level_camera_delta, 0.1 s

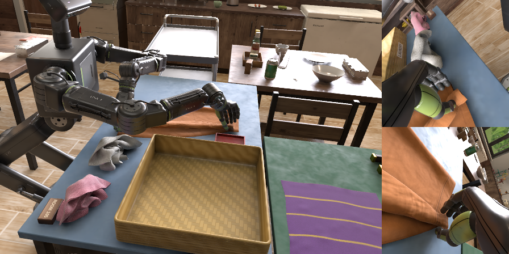R 182 635 1076, 35 94 -2, 30 -9 95, 28, tips 15 25 124, 21 69 125, 4 69 125, -12 69 122, -28 71 109. L -248 638 1032, 0 100 0, 13 0 99, 29, tips 15 -25 125, 21 -68 125, 4 -69 125, -12 -69 122, -27 -71 110. Base. Camera 667, 3 52 85, 100 -5 0

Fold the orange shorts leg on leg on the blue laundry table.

R499500496500500500508t500495500i500505500m500505500r500505500l500505500 L500500495500500500507t500504500i500496500m500496500r500495500l500495500 B500500500
